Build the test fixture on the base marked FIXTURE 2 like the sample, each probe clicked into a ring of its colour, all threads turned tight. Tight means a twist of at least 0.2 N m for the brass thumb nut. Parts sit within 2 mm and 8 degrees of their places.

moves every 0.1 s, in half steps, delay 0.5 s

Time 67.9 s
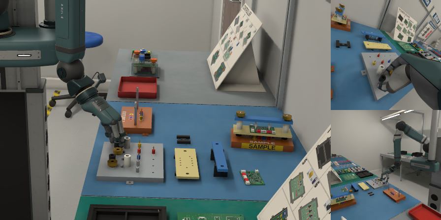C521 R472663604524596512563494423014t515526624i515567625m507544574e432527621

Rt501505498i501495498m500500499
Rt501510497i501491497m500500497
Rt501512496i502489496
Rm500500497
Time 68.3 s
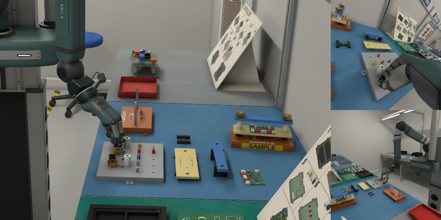C521 R472663604524596512563494423006t515531625i515561626m507544574e432527621

R500490500t501512496i502488496m500500497
R500474500t501512497m500500497
R501452504500500500500m500500497
R501432513500498500500
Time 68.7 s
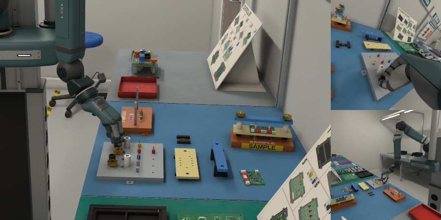C521 R472663604524596512563494423004t515532624i516560626m507544573e432527621

R505430536500490500500m500500497
R510446571500482500500
R515464593500478500500m500500497
R517474600502474501500
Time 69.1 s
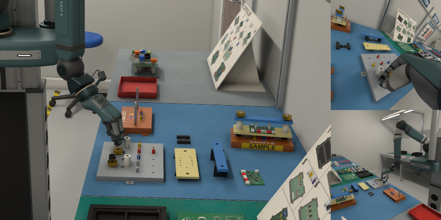C521 R472660604524596512563494423003t515533624i516559625m507544570e431525622

R518478604502472501500m500500497
R519482607500472500500
R519484608502472501500
R518486610502472501500
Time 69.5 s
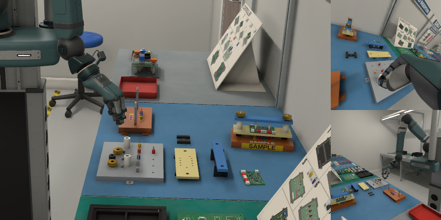C521 R473646615523596514570493429003t515533624i516559625m507544566e423511635

R518488610500470500500
R518490610501470498500
R518494610502472499500
R517496608502474501500
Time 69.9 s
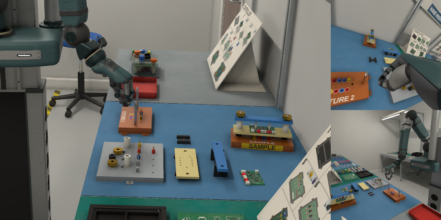C521 R476642634520596518582494443004t515533624i516559625m507544563e422508643

R513504590502478501500
R507516558502486501500
R502518530
R501510513
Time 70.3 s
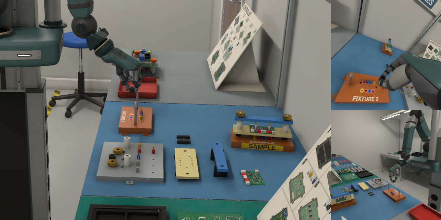C521 R480639656516596522592494462003t515533624i516559625m507544563e421506654

hold
hold
hold
R502508501
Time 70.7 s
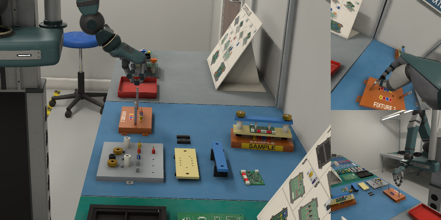C521 R483641674511596524597494477004t515533624i516559625m507544563e424508663

R500514500
R500520500
R501520498t503512496i502489496m500501500
R501520498
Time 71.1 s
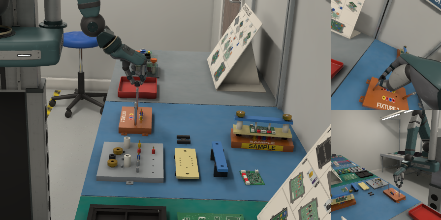C521 R483641675512596525597494477003t515533624i516559625m507544563e425508663

R500516500
R498510499
hold
hold
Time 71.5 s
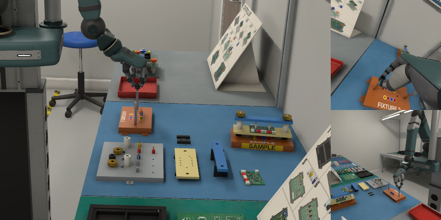C521 R483645675511596525597494477004t515533624i516559625m507544563e428511663

hold
R500520500
R500544500
R500556500
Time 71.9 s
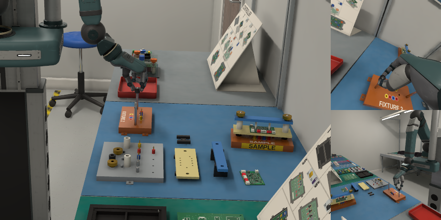C521 R483648675511596525597494477004t516533624i516560625m507545563e431513663

R500552500
R500540500
R498526499
R500512500
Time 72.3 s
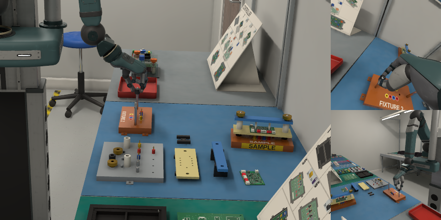C521 R483651675512596525597494477004t516533624i516560625m507545563e435517664

R500504500
hold
hold
Rt500509498i501491498
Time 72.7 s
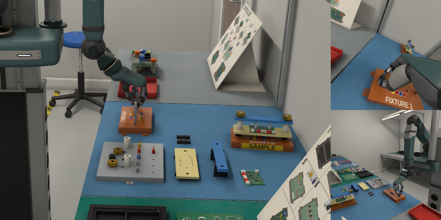C521 R483660675511596525597494477004t516533624i516560625m507545563e441524664

R500498500t500503499i500497499
Rt500499500i500501500
Rt500497500i500503500
Rt500495500i500505500
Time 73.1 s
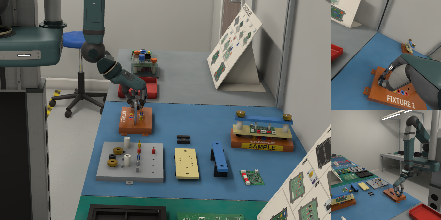C521 R483662675512596525597494477004t516533624i516560625m507545563e442526664

hold
Ri500503500m500499503
Rm500499506
Ri499501500
Rt499499500m499500506
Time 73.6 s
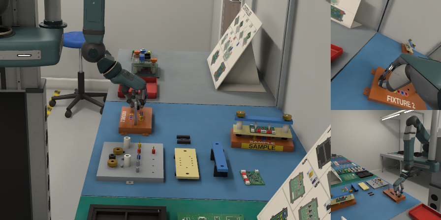C521 R483662675512596525597494477007t516531624i516562626m507545563e442526664

R500494500m499500505
R500470500m500500505
R500442500m500500502
R498414499m500500502
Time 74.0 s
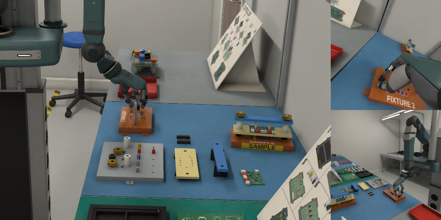C521 R483662675512596525597494477012t516527624i516566626m507544566e442526664

R498404493
R499430456498508499500
R504468414496516501500
R508490392495520503500
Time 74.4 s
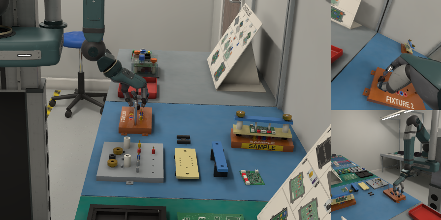C521 R483657675512596525597494477013t515527624i515567626m506543573e437520664

R509498389493522502500
R505504388494522500500
R504506385493522502500
R504508383495522503500
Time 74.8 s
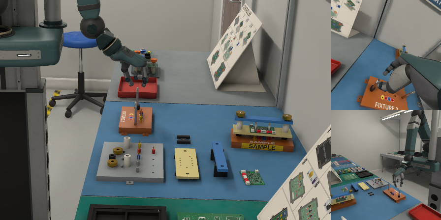C521 R483641671513596524596493474013t515527624i515567626m506543574e425508661

R507510382493520502500
R504512383493518502500
R504512383495518503500
R504514383495518503500
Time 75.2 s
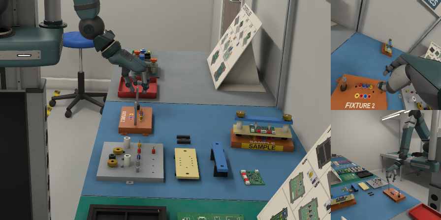C521 R485640648515597518591493460013t515527624i515567626m506543574e423508651

R502516383495516503500
R504518383495516503500
R504522385495514503500
R503528389495512505500
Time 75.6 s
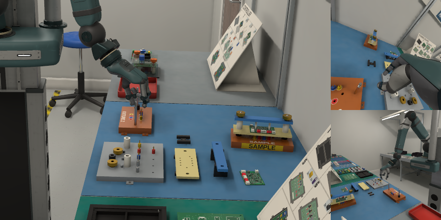C521 R486643621515598511583494445013t515527624i515567626m506543574e424511637

R502532397495510503500
R502534424496508501500
R498532454498504501500
R497520479
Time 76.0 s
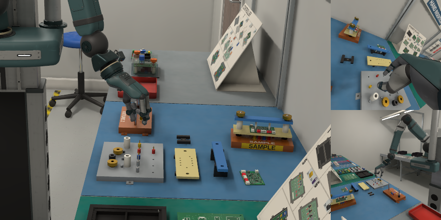C521 R487645600514599507577494436013t515527624i515567626m506543574e425515629

hold
hold
hold
hold
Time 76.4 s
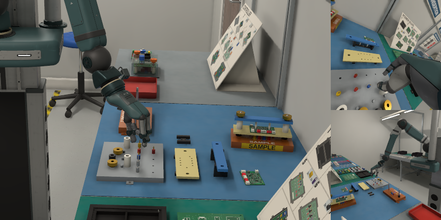C521 R488652579512599504572494430013t515527624i515567626m506543574e427523619

R499520502t500504500i500496500
R499540502t500504499i500495499
R499542502t500504500i500497500
R500534500t500503499i500496499
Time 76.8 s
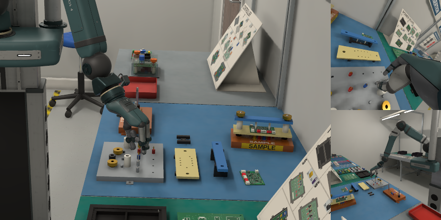C521 R488655576511599503571494430013t515527624i515567626m506543574e428526617

R500518500t500501500i500500501
Rt500502500i500496499m500500499
Rt500497501i500501500m500501500
Rt500499501m500500501
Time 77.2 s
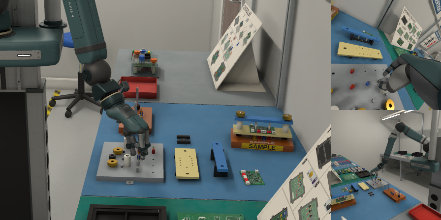C521 R488660577511599503571494430008t515530624i515563625m506543574e429529615

Rt500503501i500497501m500500501
Rt500505500i500496500
Rt500506500i501495500
Rt500506500i501494500
Rt500505500
Rt500502499i500498499
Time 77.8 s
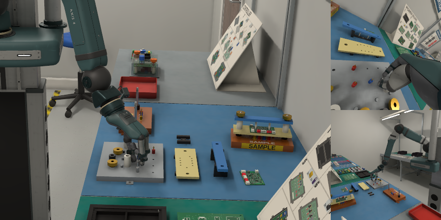C521 R488663577511599503571494430007t515530624i515562625m506544575e431532614

Rt500505498i501493497m500500498
Rt501510496i502489495m500500497
R500498500t501512495i502488495m500500497
R500486500t501512496i502489496m500500497
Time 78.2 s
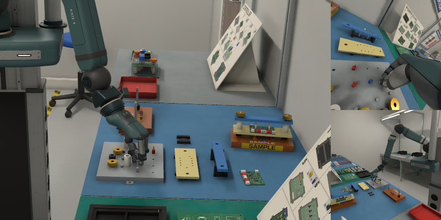C521 R488663577511599503571494430000t515536625i516557626m506544575e431532614

R499470504m500500497
R498454524500496500500m500500497
R498448547500492500500m500500497
R498448572500488500500
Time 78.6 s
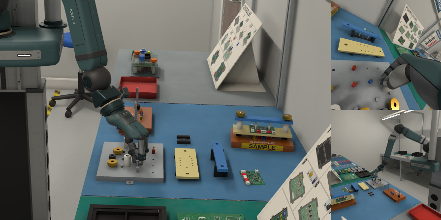C521 R488663577511599503571494430000t515537624i516555625m506544572e431532614

R499452589500484500500i501488496m500500497
R499458597500482500500
R498464603500482500500t502511497m500500497
R499468605502480501500
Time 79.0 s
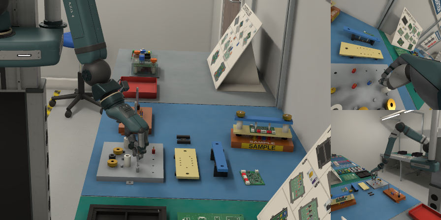C521 R488657579511599503572494431000t515538624i517555625m506544569e429527617

R500472608502478501500t503512496m500501498
R500478608502478501500
R500482610502476501500
R499486612500476500500
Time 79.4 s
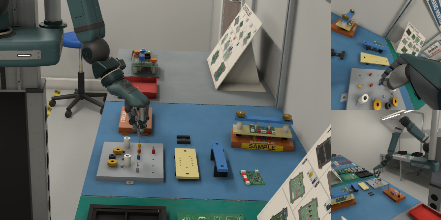C521 R487647597511599503579493439000t515538624i516555626m506544566e425516627

R499490612500474500500
R499498614502474501500
R499508614502474501500
R500524610502474501500
